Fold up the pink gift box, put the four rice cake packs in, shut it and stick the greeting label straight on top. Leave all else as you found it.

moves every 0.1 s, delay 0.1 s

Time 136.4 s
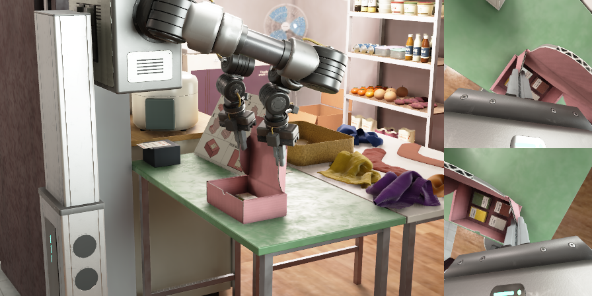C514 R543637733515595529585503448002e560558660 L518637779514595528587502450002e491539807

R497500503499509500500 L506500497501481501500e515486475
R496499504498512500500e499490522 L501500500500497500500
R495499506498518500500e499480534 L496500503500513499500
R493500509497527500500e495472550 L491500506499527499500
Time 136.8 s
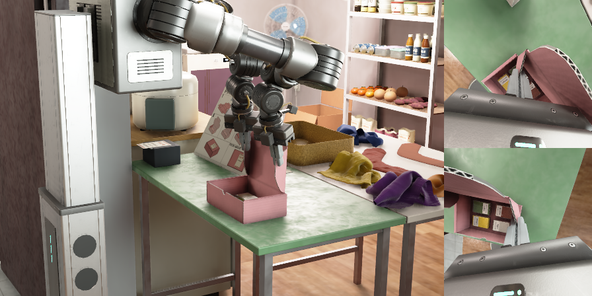C514 R541637734521595525573502432002e560555669 L519637778512595530590502456002e494535803

R492500511497535500500e487467563 L489500508499535499500e482498531
R492500512498538499500e480467566 L490500510499539499500
R494500512498538499500e476471560 L492500511499538500500
R497500513498539499500e472473555 L494500512498539501500
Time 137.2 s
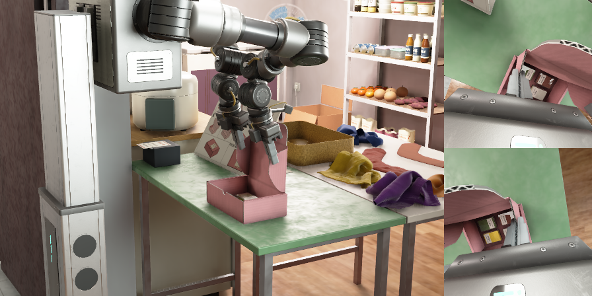C514 R538637739530595509529500404002e553542694 L515637782526595518555500417002e485534817

R500500513498540499500e470479548 L495500513498539500500e460501546
R501500512498534498500e474488537 L496500511498533500500e460508539
R501500509499524497500e479492526 L497500509499525499500e469508527
R501499502499506498500e490492513 L499500505500514500500
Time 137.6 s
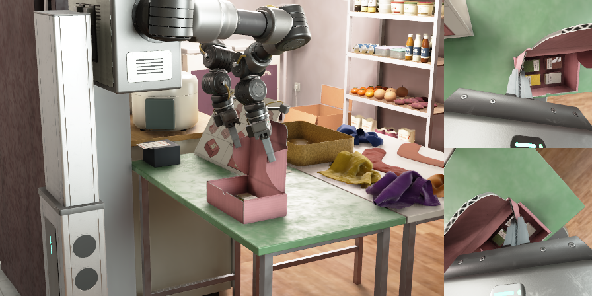C514 R538637744530595492482498402002e543536709 L513637787532595502511498401002e471535833

R501500495500489499500
R501500488501474500500
R501499486501465500500e521493475
R503499486500461501500
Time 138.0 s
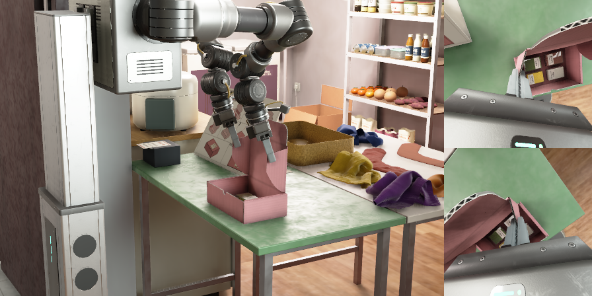C514 R538637742532595501506499400002e545533706 L513637787532595501506498400002e469535834

R504500487500462501500
R506500488500462502500e525499458
R507500488501461502500e526502450
R507500490501467501500e521502456
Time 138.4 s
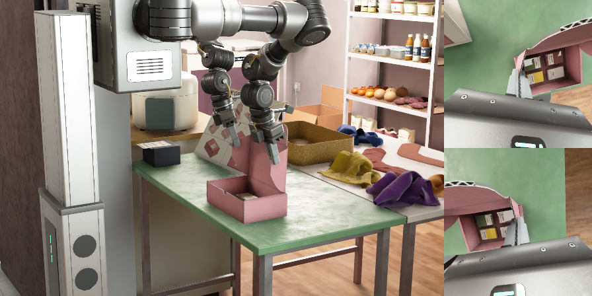C514 R541637736523595521565501424002e558532686 L513637787532595501507498400002e469535834

R505500492501475501500e513503466
R503500496500486500500e509504478
hold
hold
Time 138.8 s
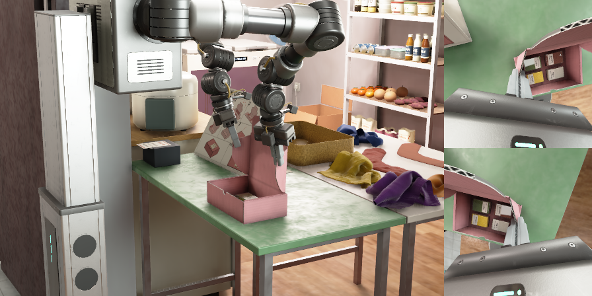C514 R542637734518595527581502441002e562533677 L513637787532595501507498400002e469535834

hold
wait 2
L498500501
hold
hold
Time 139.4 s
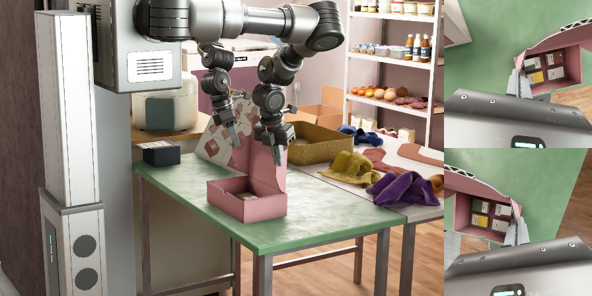C514 R542637734518595527580502441002e562533677 L513637787532595501507498400002e469535834

hold
L499500501500500500528
hold
hold
hold
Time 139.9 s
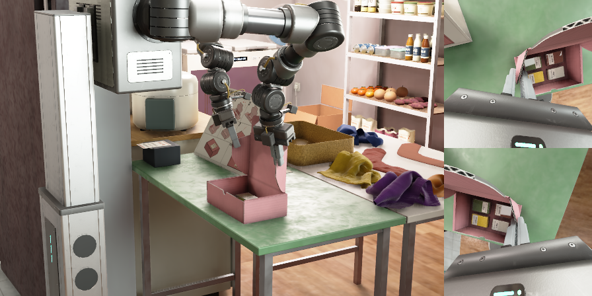C514 R542637734518595527580502441002e562533677 L513637787532595501506498400019e469535834

hold
hold
L498496499
L495488499
L491479500500500500505
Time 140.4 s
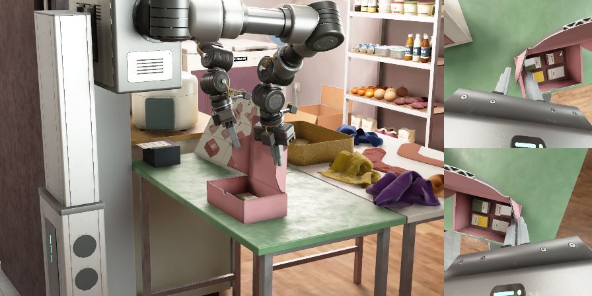C514 R542637734518595527580502441002e562533677 L512636787532595501506499400030e469534835

L489470500
L493464499496495500509
L501462497489484500500
L507465496483474501500e486477509
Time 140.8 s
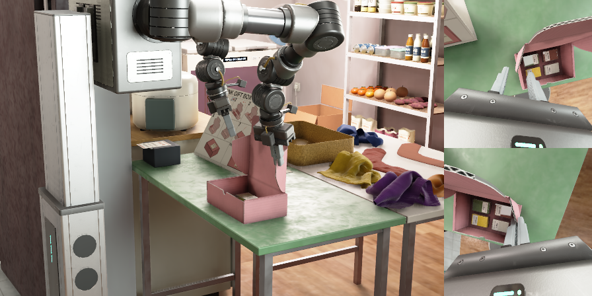C514 R542637734518595527580502441002e562534677 L509625787533595500509496400039e466527837

L510472495479469502500e484485510
L512478494478468503505e484493510
L513480495477467504500e484499510
R499500500500500500500 L511484495478468505500e487503508
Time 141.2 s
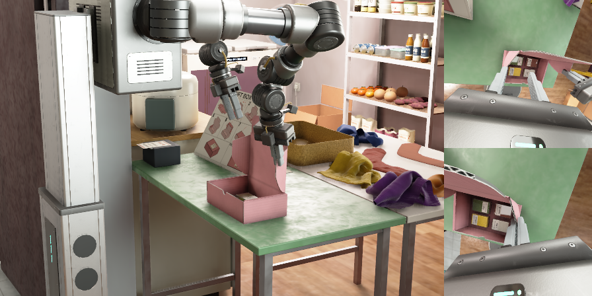C514 R542637734518595527580502441002e562533677 L513613785533593487548471417044e460520841

L510489495480471506500e490504506
R500500500 L510494496482474507500e492506505
L510497496483476507500e495506503
L511497496483476508500e497506502
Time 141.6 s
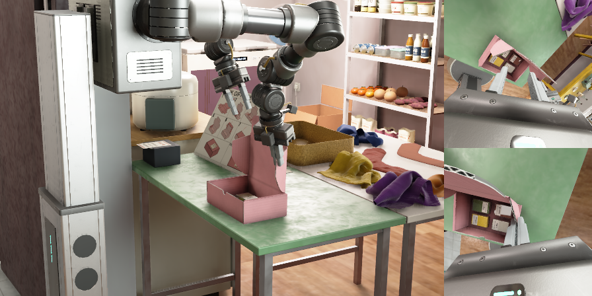C514 R542637734518595527580502440002e562534677 L517608783534591474579458456044e455522844

Re500499501 L510498496484478509500e499509501
L509500496485478510500e500509501
L509501496485479511500
L512500495484477513500
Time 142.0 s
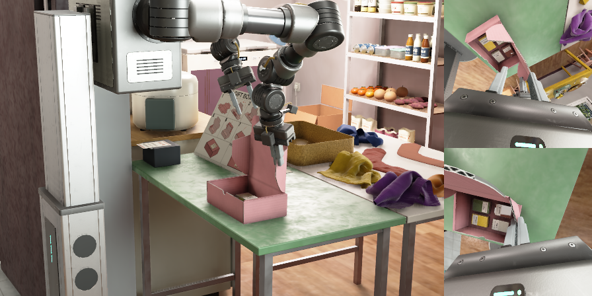C514 R542637734518595527580502441002e562533677 L521607782532588465593464495044e455525844

L513502494480472517500
L514501495480472518500
L511501496485479515500
L507500497491486510500
